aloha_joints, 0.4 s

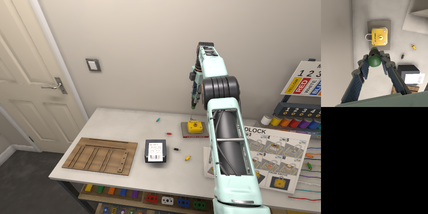R joints -6 62 -13 33 12 83 69, 725 32 271, 4 1 -100, -94 -35 -4, 31. Torso joints 447. Base. Camera 5 146 774, 77 10 -63, 13 -99 0
[-0.107, 1.074, -0.220, 0.583, 0.203, 1.455, 1.197, 0.22, 0.447, 0.000, 0.000, 0.000]

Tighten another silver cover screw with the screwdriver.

[-0.070, 1.081, -0.095, 0.557, 0.093, 1.468, 0.332, 0.00, 0.447, 0.000, 0.000, 0.000]
